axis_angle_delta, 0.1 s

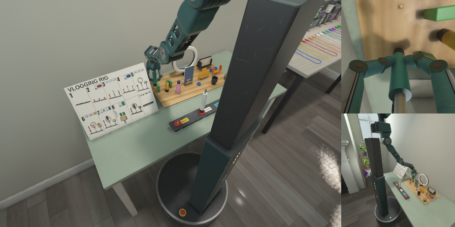R 535 -170 67, -1 0 -100, -71 70 1, 19, tips 0 -16 152, 17 10 152, -16 9 152. Base. Camera -230 463 846, 46 -47 -76, -72 -70 0

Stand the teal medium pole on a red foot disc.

position: 0.0 0.0 1.5; gripper: 0.4; thumb: 0.0 2.4 -1.5; index: -3.1 -1.7 -2.2; middle: 3.0 -1.7 -2.2
base: 0.0 0.0 0.0
